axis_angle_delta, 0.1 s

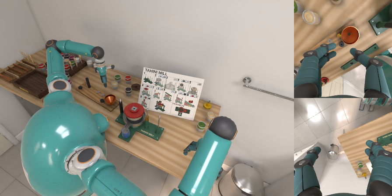R 399 -452 308, 1 0 -100, -14 99 0, 115, tips 0 -67 146, 12 65 147, -12 66 147. L 314 319 197, 2 1 -100, -26 -97 -2, 34, tips 0 26 145, 12 -25 147, -12 -25 147. Base. Camera 64 -546 926, 41 57 -71, 83 -55 3

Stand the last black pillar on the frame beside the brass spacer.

right position: 0.0 0.0 0.0; rotation: -0.99 0.09 -0.09 0.1; gripper: 11.5; thumb: 0.0 0.0 0.0; index: 0.0 0.0 0.0; middle: 0.0 0.0 0.0
left position: -1.3 6.3 -1.1; rotation: 0.42 0.12 -0.90 0.2; gripper: 3.4; thumb: 0.0 -0.1 0.1; index: 0.0 0.0 0.0; middle: 0.0 0.0 0.0
